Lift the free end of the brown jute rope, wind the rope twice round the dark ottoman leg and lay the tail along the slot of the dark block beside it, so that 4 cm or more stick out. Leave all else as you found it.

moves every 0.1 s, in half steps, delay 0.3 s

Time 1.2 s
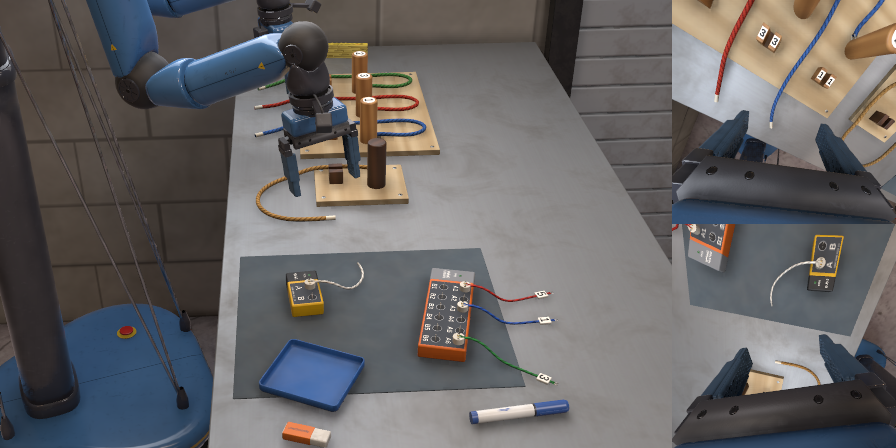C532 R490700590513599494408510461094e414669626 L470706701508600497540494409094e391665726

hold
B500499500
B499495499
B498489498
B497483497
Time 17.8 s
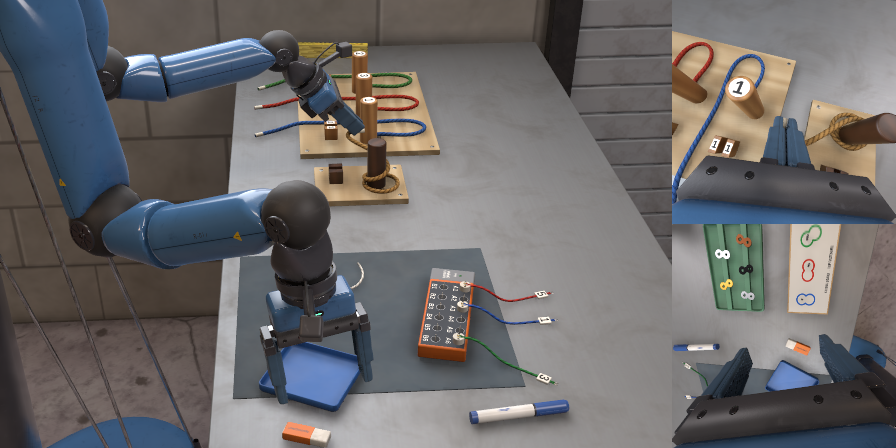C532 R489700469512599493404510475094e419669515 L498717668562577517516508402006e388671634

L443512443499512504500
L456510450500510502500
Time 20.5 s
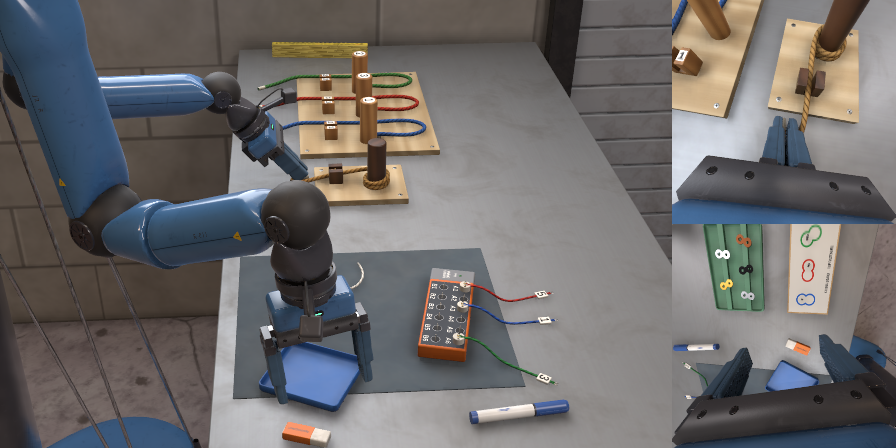C532 R489700469512599493404510475094e419669515 L479731653561579510507508401021e367670628

L500488500500500500519
L500470500
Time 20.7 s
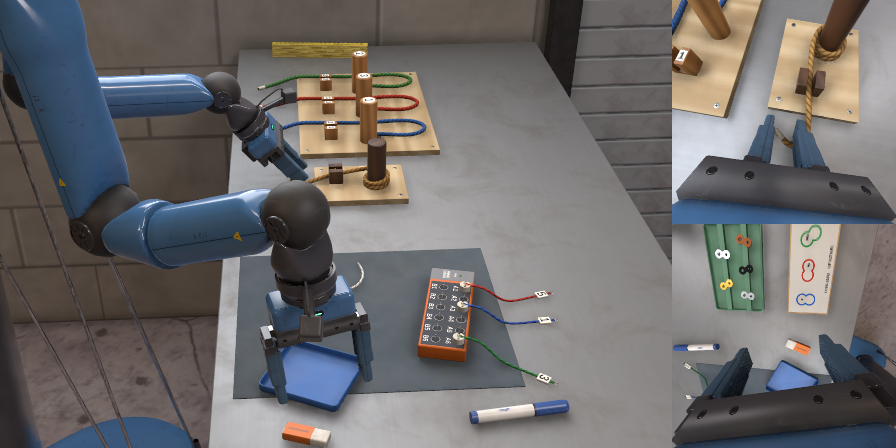C532 R489700469512599493404510475094e419669515 L479731653561579510507508401028e367670628

L494448499500500500528
L482426497
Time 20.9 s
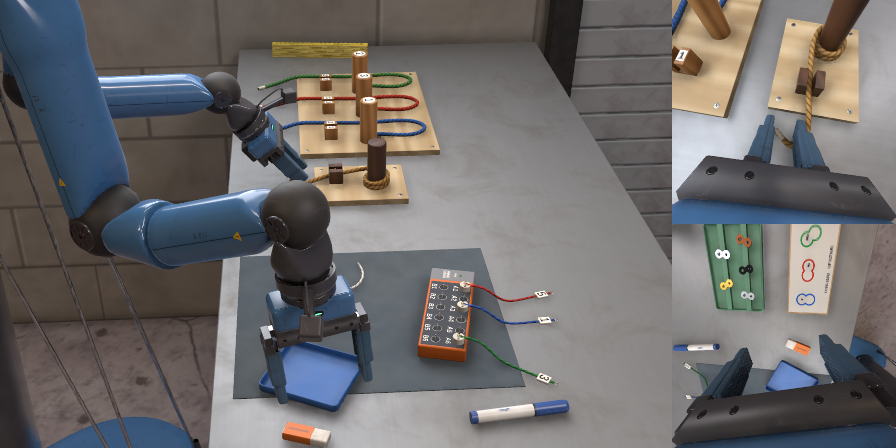C532 R489700469512599493404510475094e419669515 L479730653561579510507508401042e367670628

L470412495502500500533
L461410493
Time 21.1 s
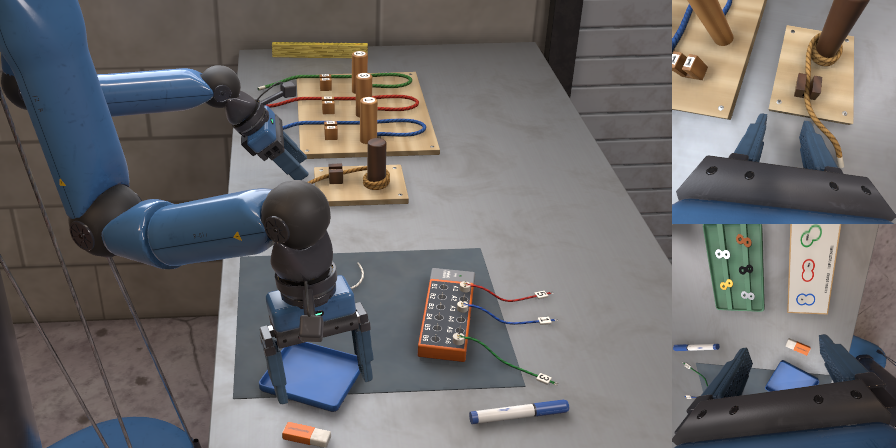C532 R489700469512599493404510475094e419669515 L478725653561579510507508401061e365670628

L465432494500500500500
L484470497
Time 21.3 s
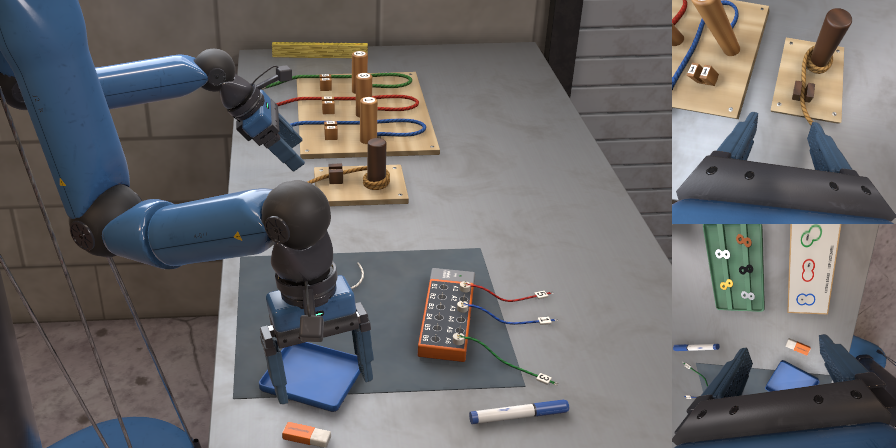C532 R489700469512599493404510475094e419669515 L475715652561579511507508401085e362669627

L498494500
hold
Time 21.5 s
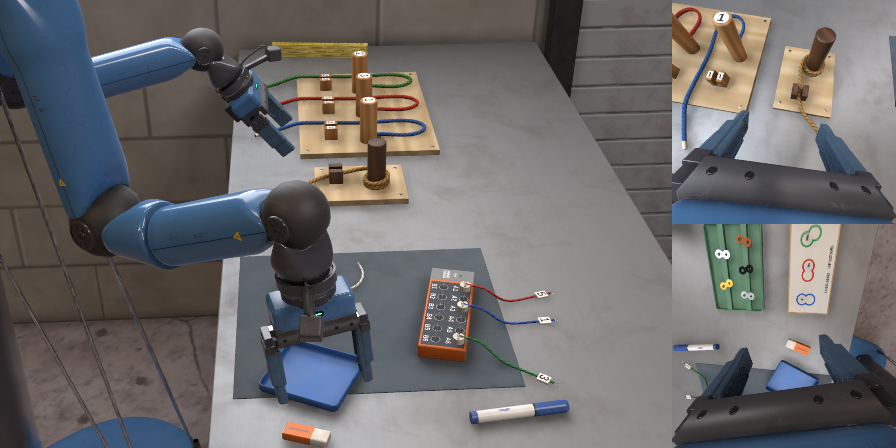C532 R489700469512599493404510475094e419669515 L471707651561579511507508401094e358668626

hold
hold
